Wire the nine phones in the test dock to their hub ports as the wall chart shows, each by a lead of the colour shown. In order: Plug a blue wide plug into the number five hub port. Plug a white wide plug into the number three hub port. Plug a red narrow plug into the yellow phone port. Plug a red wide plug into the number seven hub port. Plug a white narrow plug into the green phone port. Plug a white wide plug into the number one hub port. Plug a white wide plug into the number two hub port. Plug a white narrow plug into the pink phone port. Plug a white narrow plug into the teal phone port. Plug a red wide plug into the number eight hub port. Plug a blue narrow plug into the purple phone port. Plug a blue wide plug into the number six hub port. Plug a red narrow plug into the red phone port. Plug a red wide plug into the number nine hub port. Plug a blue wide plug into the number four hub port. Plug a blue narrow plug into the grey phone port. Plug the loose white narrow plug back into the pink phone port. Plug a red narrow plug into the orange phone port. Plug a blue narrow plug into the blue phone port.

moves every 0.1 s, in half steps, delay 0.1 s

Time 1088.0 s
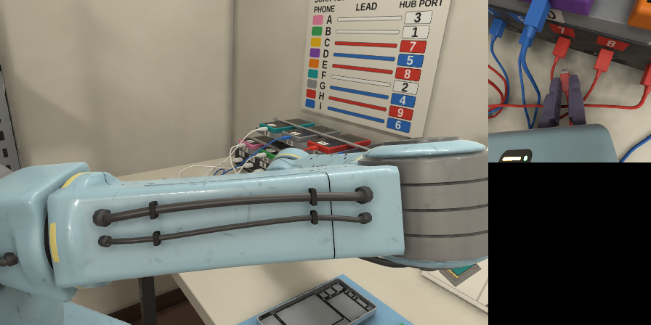C520 R538592424534568566589500454011e538530315

R520448470500528500500
R526454467500536500500
R528468467500536500500
R532480468500536500500e494474499
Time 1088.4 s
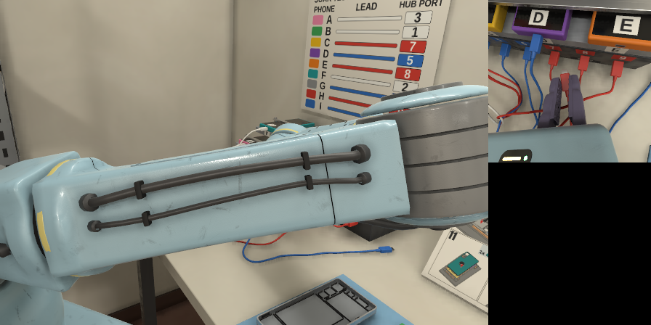C520 R542580419545567558579500438011e536520314

R536490468500536500500e496484503
R535496474500532500500e495482509
R533498480498528500500e497488512
R531502492498516500500e501502508
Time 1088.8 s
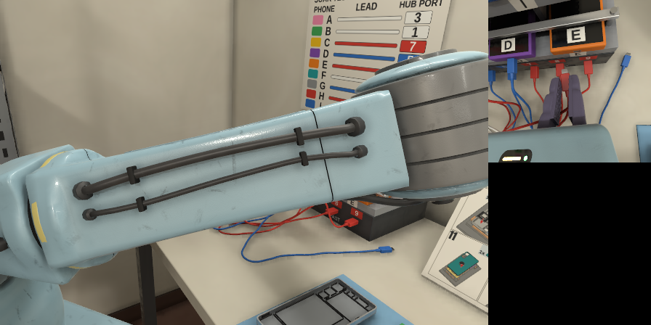C520 R549577412559567545560501420011e534515314

R528506505500506500500e503510506
R517504506e502506504
hold
hold
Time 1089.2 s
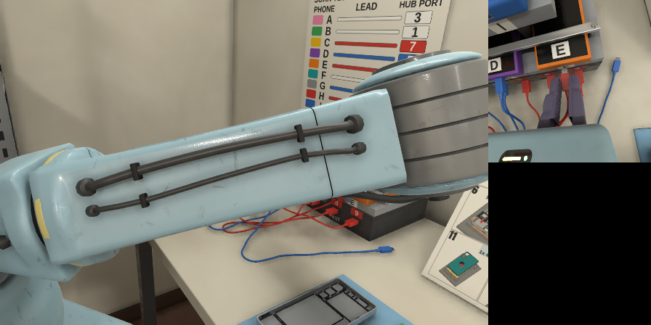C520 R555578412562568540554500416011e535516316

hold
hold
R502500500
R504500502
R508500503
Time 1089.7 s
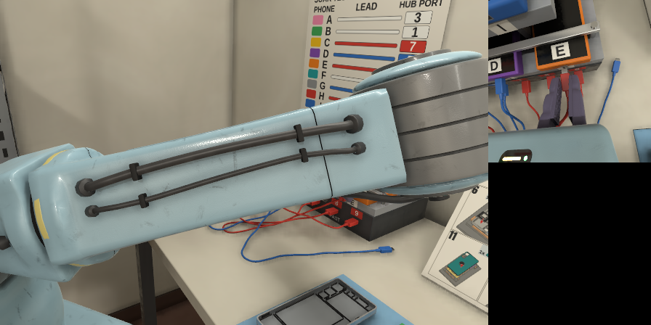C520 R555578412562567540554500416011e535516315

R509502505
R511500507
R511500507
R513500508
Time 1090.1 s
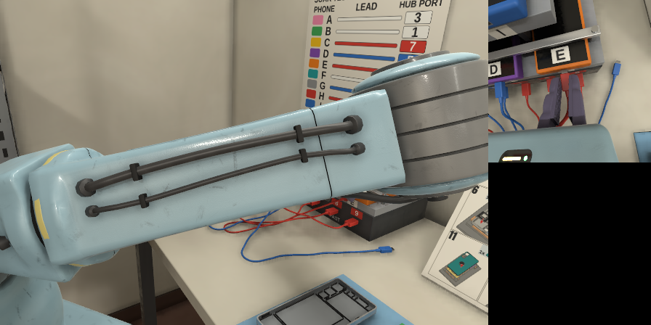C520 R556578412562568540554500416011e535516316

R517500508
R519500510
R500500500500500500500
hold
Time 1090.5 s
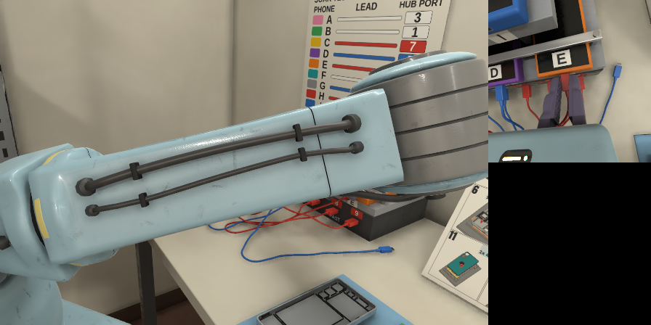C520 R557578413561569540555500416011e535516317

hold
R502500500500500498500
hold
hold
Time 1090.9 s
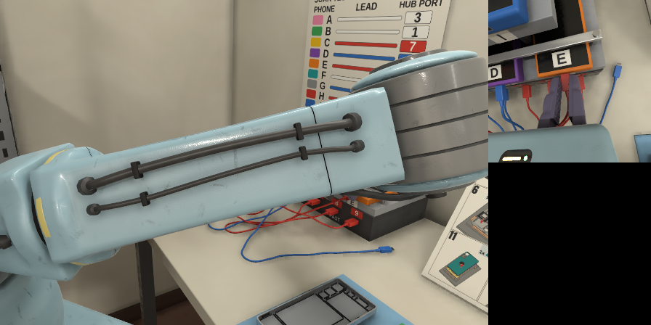C520 R557578413561568540554500416011e535516317

hold
R502500500500500500514
R502500500500500498513
hold
hold
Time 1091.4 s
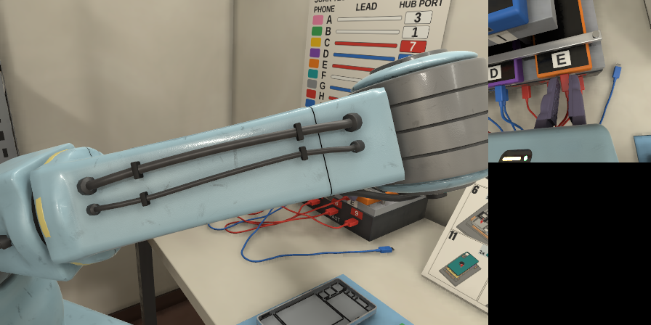C520 R557578413562567540554500416019e535516316

hold
R489488491
R478472479
R489482458500502500500e494482463
